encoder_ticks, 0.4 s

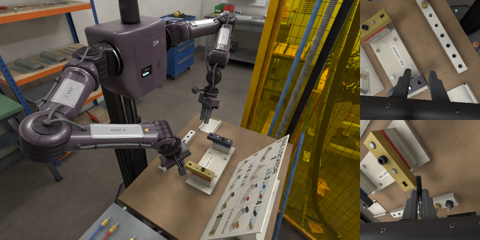R joints 77 61 -106 120 -48 -4 -8, 360 -125 117, -1 43 -90, -49 -79 -37, 8. L joints 101 55 -116 132 -55 -2 37, 343 113 191, 1 -31 -95, -82 55 -19, 32. Torso joints 868. Base. Camera 657 -591 772, -43 67 -61, 84 54 0
2928,2739,840,3413,1498,2008,1953,8,3197,2679,727,3547,1419,2028,2472,32,868,0,0,2048

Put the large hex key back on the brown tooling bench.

2948,2751,749,3397,1456,1908,1486,0,3194,2584,721,3560,1277,1967,2920,32,870,0,0,2048
